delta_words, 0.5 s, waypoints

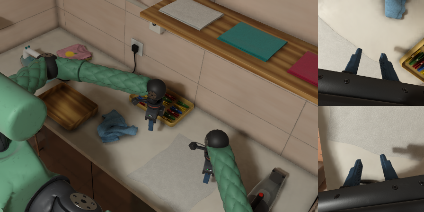R 296 1213 913, 0 100 0, 26 0 97, 40. L 70 1202 1172, 0 100 0, 26 0 97, 40. Base. Camera 1340, 6 68 73, 100 -8 0

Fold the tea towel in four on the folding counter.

R right 32 down 35 away 16 cw 24 L right 47 down 45 near 74 cw 23 B500500500
